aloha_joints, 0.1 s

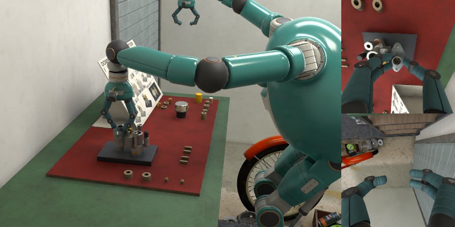R joints 111 85 -60 57 90 -112 -2, 540 -526 297, 1 0 -100, 100 1 1, 42, tips 0 -30 129, 12 29 130, -12 29 130. L joints 95 68 -59 70 -95 95 24, 612 370 120, 1 3 -100, 100 2 1, 22, tips 0 19 145, 12 -21 146, -12 -19 145. Torso joints 394. Base. Camera 262 1387 610, 16 -91 -39, -98 -19 2
[1.658, 1.190, -1.022, 1.217, -1.650, 1.662, 0.417, 0.17, 0.000, 0.019, 0.145, 0.012, -0.021, 0.146, -0.012, -0.019, 0.145, 1.941, 1.485, -1.052, 0.991, 1.574, -1.961, -0.026, 0.34, 0.000, -0.030, 0.129, 0.012, 0.029, 0.130, -0.012, 0.029, 0.130, 0.394, 0.000, 0.000, 0.000]

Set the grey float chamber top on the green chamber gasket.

[1.691, 1.187, -1.015, 1.241, -1.641, 1.701, 0.442, 0.17, 0.000, 0.019, 0.145, 0.012, -0.019, 0.147, -0.012, -0.019, 0.147, 1.941, 1.485, -1.052, 0.990, 1.574, -1.961, -0.027, 0.33, 0.000, -0.030, 0.129, 0.012, 0.029, 0.130, -0.012, 0.029, 0.130, 0.394, 0.000, 0.000, 0.000]
